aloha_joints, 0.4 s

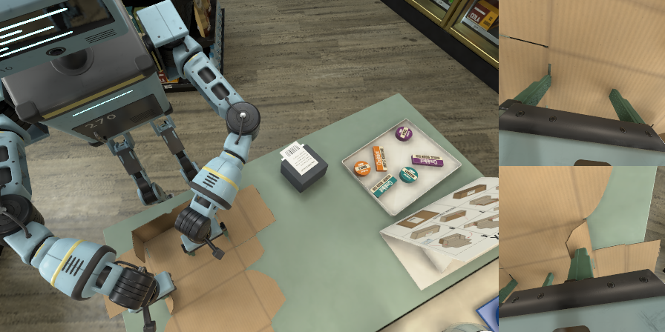R joints 117 8 -109 50 -78 76 -141, 644 -98 849, 0 0 -100, 3 -100 0, 0. L joints 104 17 -93 75 -101 81 -118, 558 71 795, 1 0 -100, 2 -100 0, 110. Torso joints 402. Base. Camera 833 140 1703, -44 17 -88, 48 88 -7
[1.814, 0.289, -1.620, 1.317, -1.762, 1.406, -2.068, 1.00, 2.048, 0.139, -1.902, 0.874, -1.353, 1.320, -2.461, 0.00, 0.402, 0.000, 0.000, 0.000]

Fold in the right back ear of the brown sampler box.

[1.793, 0.282, -1.632, 1.298, -1.772, 1.385, -2.081, 1.00, 1.970, 0.024, -1.903, 0.725, -1.367, 1.293, -2.483, 0.00, 0.401, 0.000, 0.000, 0.000]
